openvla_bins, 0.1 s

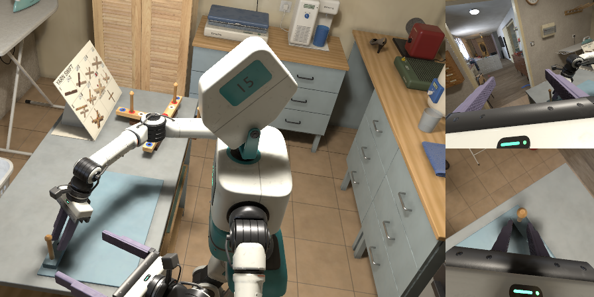R -501 284 1277, -43 85 29, -67 -52 53, 36. L -285 225 873, -90 -31 32, 43 -43 80, 128. Base. Camera 1151, 13 -78 -61

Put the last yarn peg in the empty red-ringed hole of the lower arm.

124 133 128 128 127 128 72 128 128 128 128 128 128 255 128 128 128
